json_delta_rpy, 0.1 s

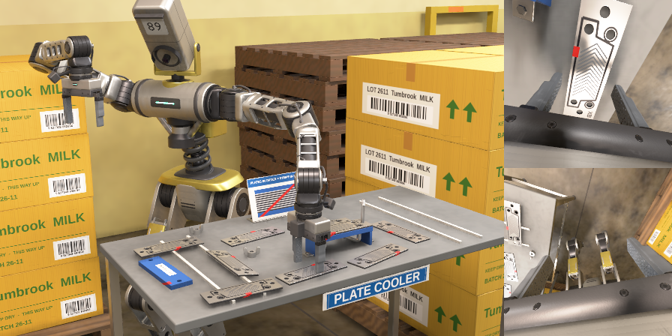R 397 -69 328, 0 0 -100, 0 -100 0, 110. L 388 641 30, 0 0 -100, 43 90 0, 74. Base. Camera 1738 1299 658, -83 -50 -25, -51 86 -2

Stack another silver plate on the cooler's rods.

{"left": {"position": {"x": 0.0, "y": -0.3, "z": -4.6}}}
